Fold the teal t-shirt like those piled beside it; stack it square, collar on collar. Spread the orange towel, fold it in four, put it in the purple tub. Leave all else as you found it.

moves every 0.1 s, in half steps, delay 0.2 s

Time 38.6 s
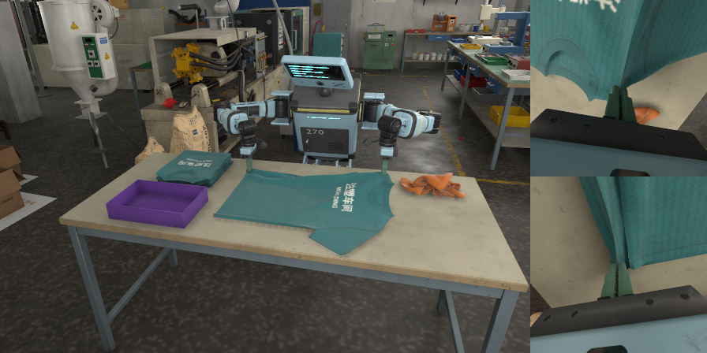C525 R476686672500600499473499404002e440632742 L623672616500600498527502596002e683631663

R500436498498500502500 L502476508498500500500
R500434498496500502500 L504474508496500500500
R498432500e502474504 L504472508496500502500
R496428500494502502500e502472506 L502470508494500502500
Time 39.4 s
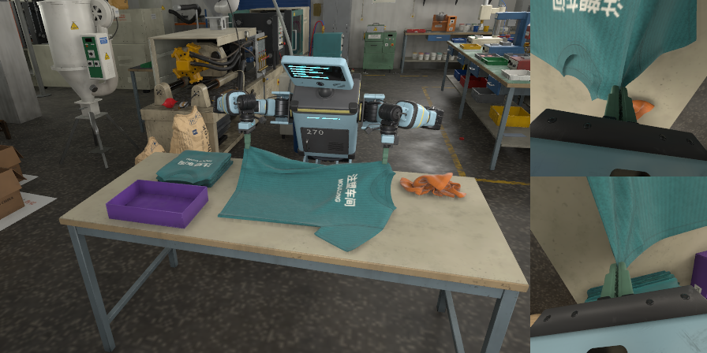C525 R475656671497599487473487405002e441622744 L624660619497600491527510596002e686627665

R498416500478500507500 L502452508486500503500
R498416502478500507500 L502450508486500505500
R500414502476500507500 L503446510486500505500e513476515
R500414502476500507500e503472516 L503444512486500503500
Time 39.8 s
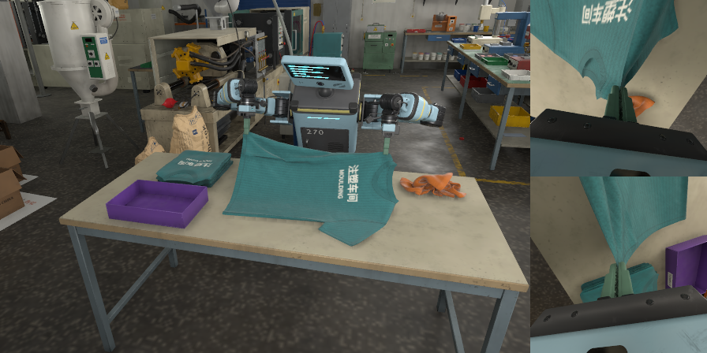C525 R475638671492595470474469409002e441618747 L625649621494598480527521594002e689624667

R500416504476502507500e505470514 L503444512488500503500
R500418504476502507500 L505444512486500503500
R500422504476500509500 L505444516484500505500
R500422508474500509500 L505444518480500507500
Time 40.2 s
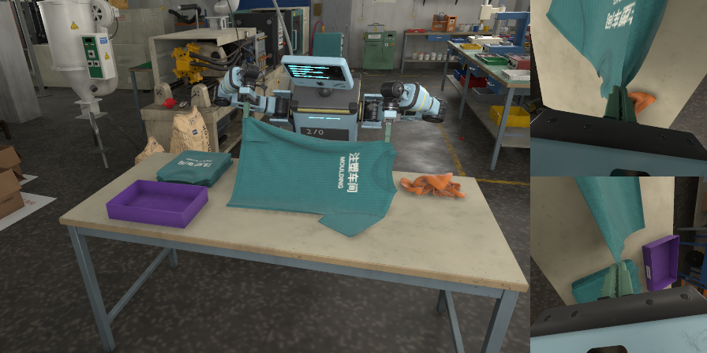C525 R475619672487587453475451416002e442612750 L625637623491595470526531591002e691619670

R501424512472500509500 L507444522478500507500
R503426516470500508500e499496510 L509442524476500507500
R505426520470500508500e500498508 L509440528476500507500
R505430524472500509500e500500504 L508440532476500507500
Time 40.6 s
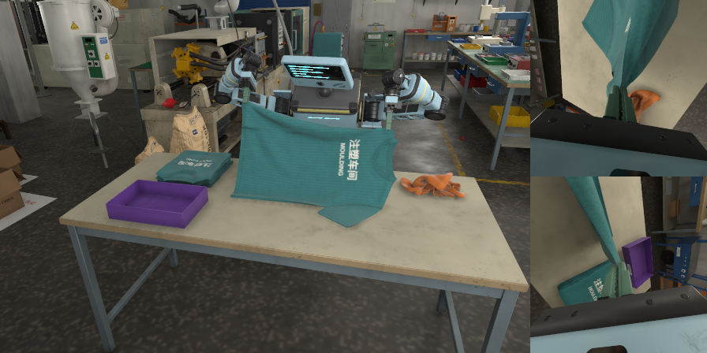C525 R475602674482574436479433429002e442609752 L627624628487588454524547585002e695617674

R507428528470500508500 L512440537476500507500
R509432528470500508500 L512440539476500507500
R508434530472500509500e500496506 L512442539476500507500
R508434532472500509500e500498502 L512442539476500507500
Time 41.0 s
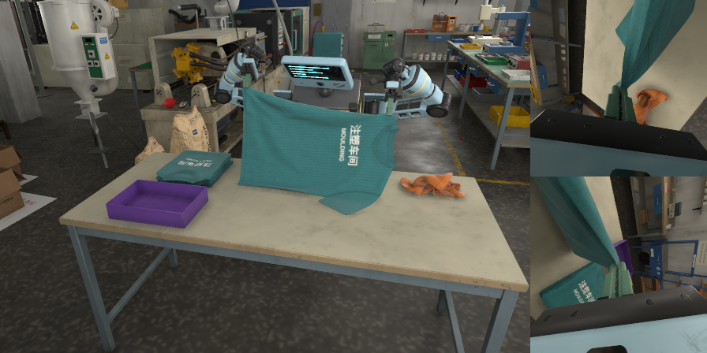C525 R477587680478557421484418445002e442609754 L629611636482577439521563574002e699615679

R508438534474500509500 L512442539476500507500
R510440537474500507500 L512444539476500507500
R512440541474500507500e502494500 L512444541474500507500
R512444543476502507500 L512444543474500509500
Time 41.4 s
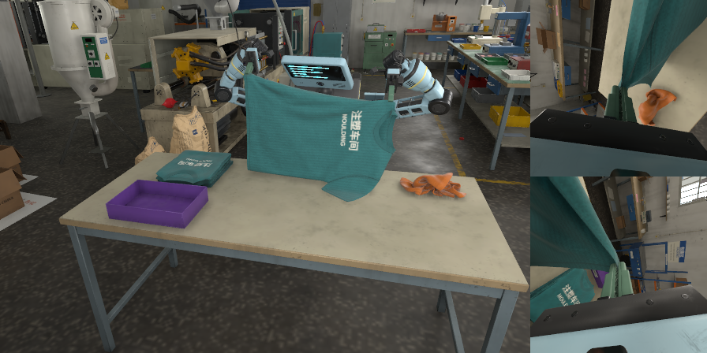C525 R479573687475538411489408463002e442607756 L632599644479564426517577561002e702612684

R512448543478502507500 L512446545476500509500e507496510
R514448545478500507500 L514448545476500507500
R514452547478500507500 L512452545476500507500
R512456547480500507500 L512454545476500507500e502494506
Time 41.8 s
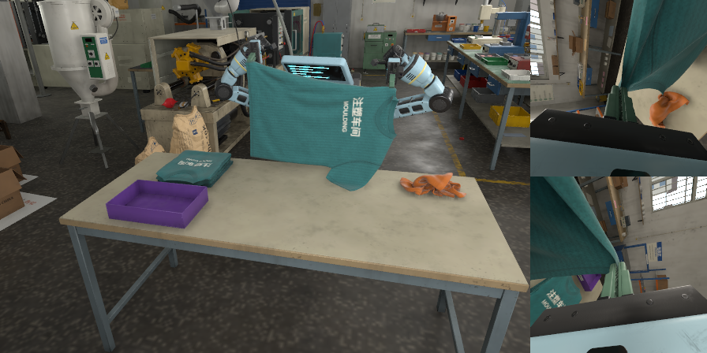C525 R482561697473521406494402480002e443605757 L634587654476547415513588545002e704611687

R512460545482500505500e504490502 L514458543478500507500e502496504
R512464543484500505500e507488490 L514462541478500505500
R512468541486500505500 L514466541478500505500
R512468541486500503500 L512468541480500507500
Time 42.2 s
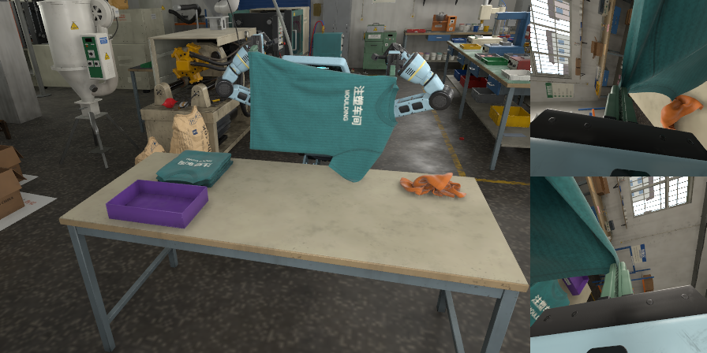C525 R485551708473505404499400495002e444603757 L637576665474528408508596527002e705609689

R510470539486500503500 L510470541482500507500e498494502
R510474535488500503500 L510474535484500505500e492494496
R505486520492500502500 L505486518490500501500e492496494
hold
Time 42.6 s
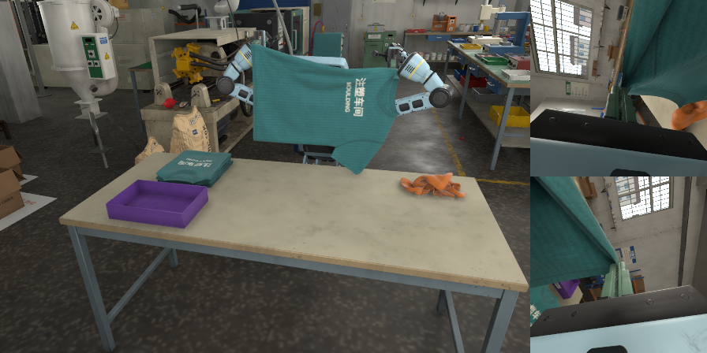C525 R487546715473496404501400504002e445600759 L639571672473516405504599515002e705608690

R498500500 L500498500
hold
hold
hold
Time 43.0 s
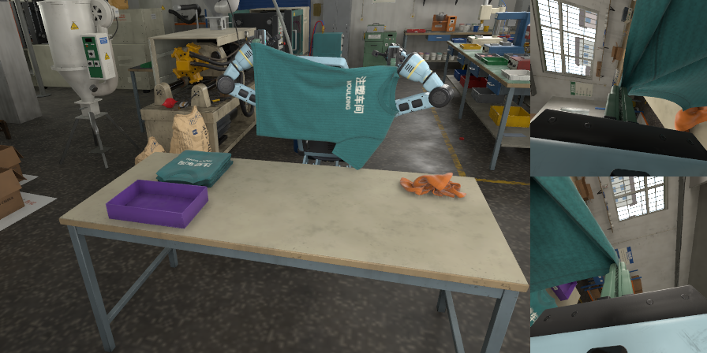C525 R487545716473495404501400505002e445600759 L640570673473514405504599514002e705608689

hold
hold
hold
hold
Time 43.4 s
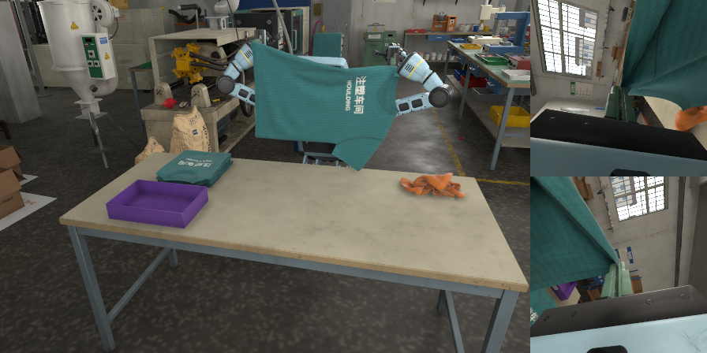C525 R487545716473495404501400505002e445600759 L640570673473514405504599514002e705608689

hold
hold
hold
hold
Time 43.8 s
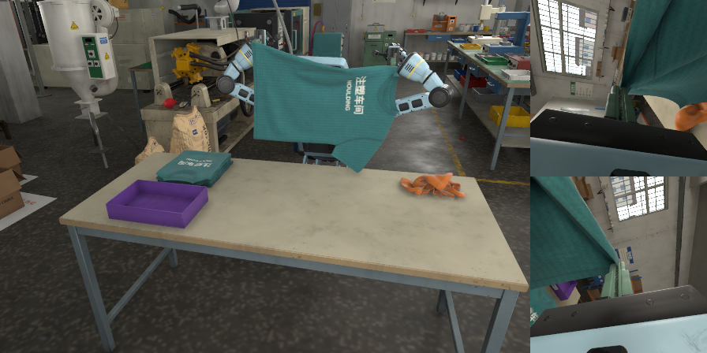C525 R487545716473495404501400505002e445600759 L640570673473514405504599514002e705608689

hold
hold
hold
hold
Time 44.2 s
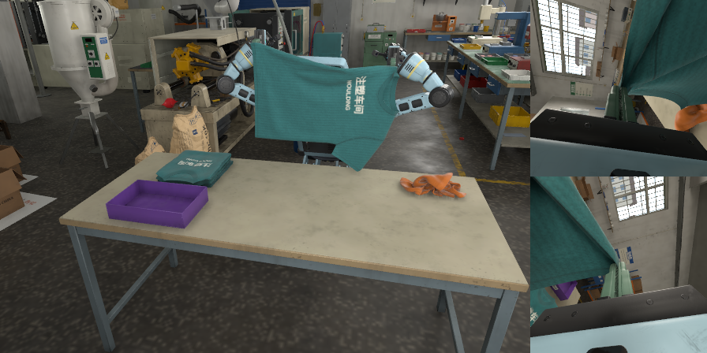C525 R487545716473495404501400505002e445600759 L640570673473514405504599514002e705608689

hold
hold
hold
hold
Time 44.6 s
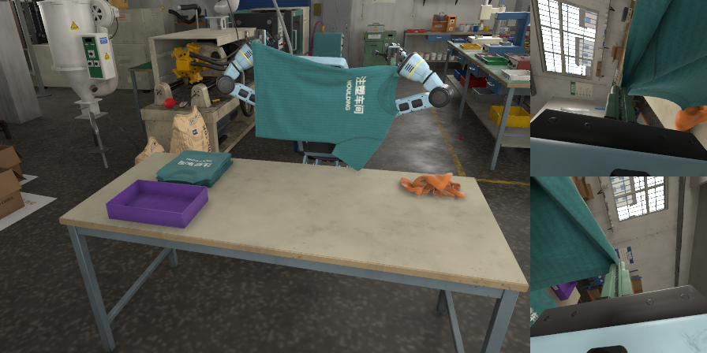C525 R487545716473495404501400505002e445600759 L640570673473514405504599514002e705608689

hold
hold
hold
hold
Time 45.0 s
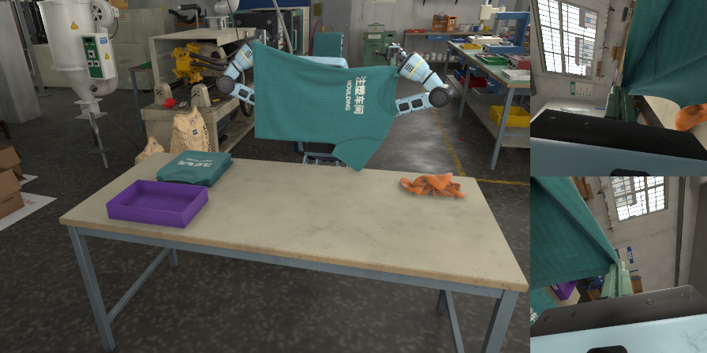C525 R487545716473495404501400505002e445600759 L640570673473514405504599514002e705608689

hold
hold
hold
hold
hold
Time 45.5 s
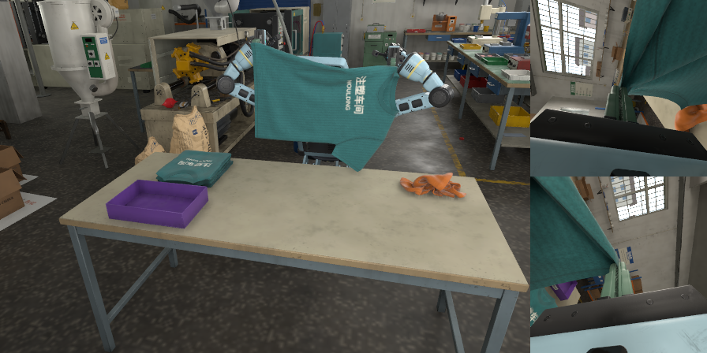C525 R487545716473495404501400505002e445600759 L640570673473514405504599514002e705608689

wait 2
R495508486504502498500 L497510484506500498500
R492516468510502499500 L492520468512500497500
R490522457512500497500 L488526459516498497500
R488524457512500497500 L488526459516498495500
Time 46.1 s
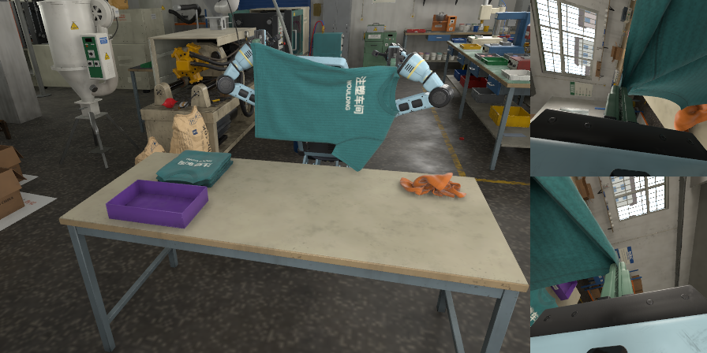C525 R487546714473497404500400503002e445600758 L639571671473518405505598517002e704609688

R488526459514500497500 L488528459516500495500
R488530459514500497500 L488530457514500497500
R488532455514502497500 L488532455514500497500
R486534453514502497500 L486534453514500495500
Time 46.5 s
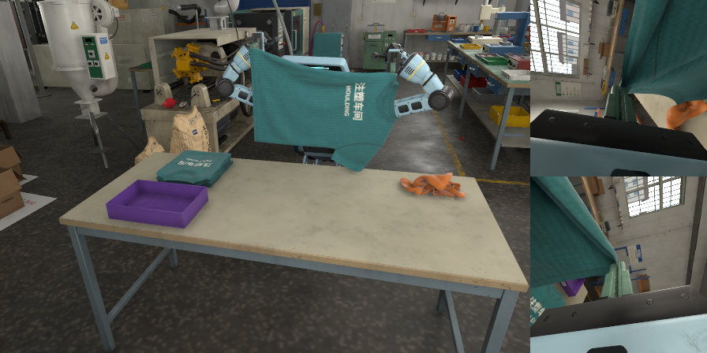C525 R484552705473508404498400492002e445603755 L636578662474530408508595529002e703611685

R486536453514500495500 L486538453514500495500
R484538453514500495500 L486540453514500497500e502516494
R484540453514500497500 L486540453514500497500
R486542453516500497500 L486542453514500497500
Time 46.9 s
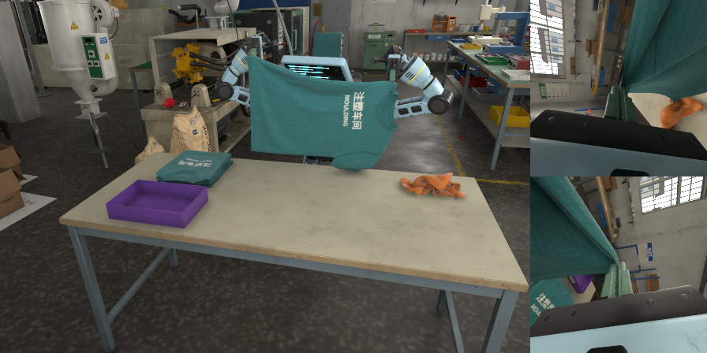C525 R481561693473521406494402480002e444606752 L633587650475542413511591541002e702614683

R486546451516500495500e496514494 L486544451514500495500
R487546449516500495500 L485546449514500495500
R484546451516500495500 L486544451514500497500
R487548449516500495500 L486546451516500497500
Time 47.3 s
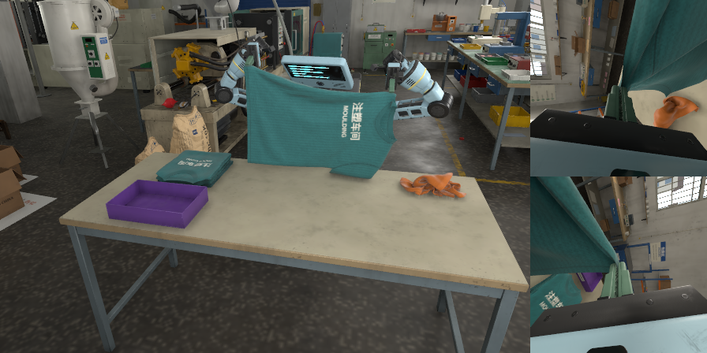C525 R478570684473532409491405470002e443610750 L630595640477551417514586549002e701618679

R487548447514500497500 L487548449514500497500
R485546447514500497500 L485548447510500497500
R485546449512500497500 L485548449510500497500
R485548449512500497500 L485548449510500497500
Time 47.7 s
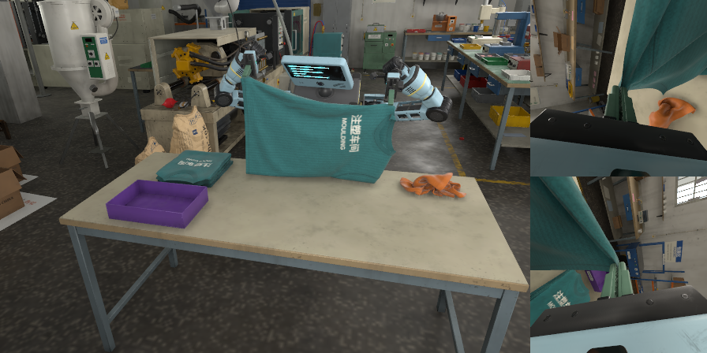C525 R475580672475543413488410459002e443613745 L627606629478561423516580558002e698622676

R485550449512500497500 L485548449508500496500
R485550449512500495500 L485548449510500497500e487512485
R487550449514500495500 L485550449510500497500e489510487
R484550451514500497500 L486550451510498499500e485512485
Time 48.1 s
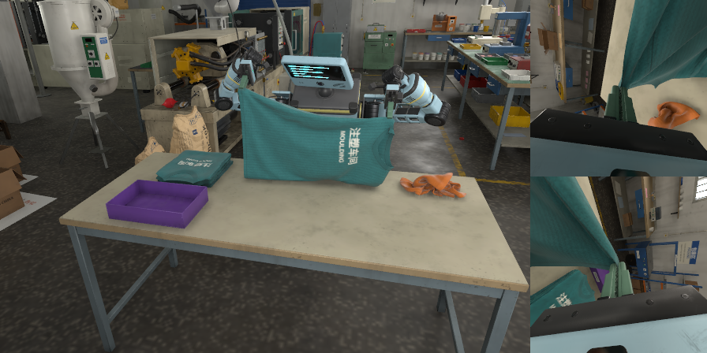C525 R471592660477553418485415449002e443617741 L624618616480568429519574565002e695625672

R484550451512500497500 L486550451510500499500e481518481
R486550451512500497500 L486550451508500496500e479518483
R486550453512500497500 L486550451508500496500
R486550453512500497500 L486550453510500497500
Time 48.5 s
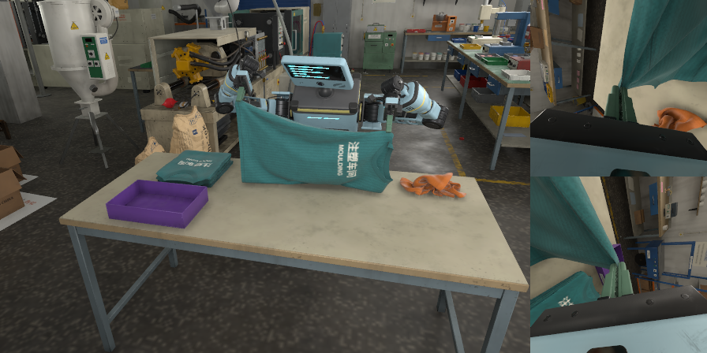C525 R469602650478561424483421442002e444620736 L621628607481573434520569570002e691628668

R486548453510500497500e509508476 L486548455508500498500
R486550455510500497500e507508482 L486550455
R488548457508500498500 L486548455502500500500
R488546457508500498500 L488548457504500498500
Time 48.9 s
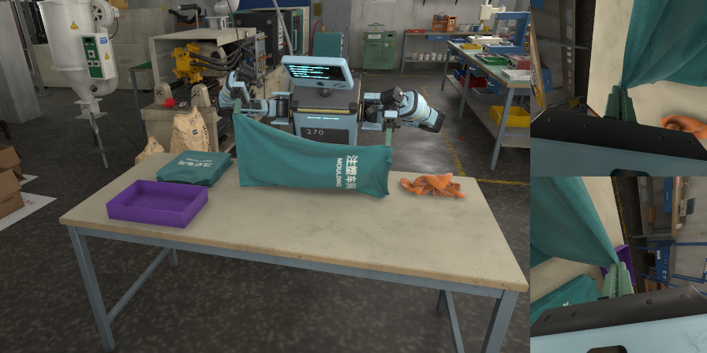C525 R466613640480568429481427435002e446623731 L618639597483577439521564574002e686632664

R488548457508500498500 L488546459
R488546459508500498500 L488544459502500500500
R488544461508502496500 L488544461502500500500
R490544463508500496500 L490544463
